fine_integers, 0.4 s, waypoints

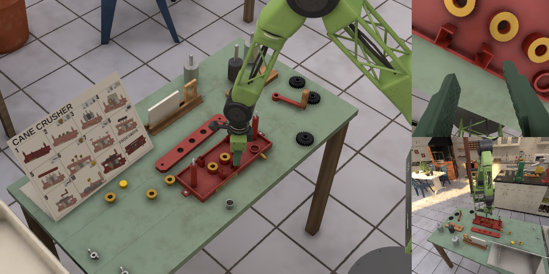R 713 -20 78, 1 0 -100, 23 -97 0, 48. Base. Camera 538 1164 1499, 15 -65 -74, -97 -23 1
71287,-1992,7805,31183,3558,78,4800,0,0,0

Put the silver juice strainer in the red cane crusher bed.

69732,12017,4788,29716,10257,-54,4800,2,1,-3
